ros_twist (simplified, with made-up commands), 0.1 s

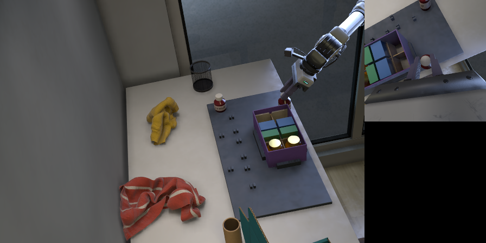R 593 -303 96, 52 -32 -79, -52 -86 0, 25. Base. Camera 1277 730 1094, -21 -73 -65, -90 41 -16

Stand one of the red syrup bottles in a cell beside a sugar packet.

twist: {linear: {x: 0.042, y: 0.017, z: 0.171}, angular: {x: 0.00, y: 0.00, z: 0.24}}
gripper: {position: 0.021}
cmd_vel: {linear: {x: 0.000, y: 0.000}, angular: {z: 0.00}}
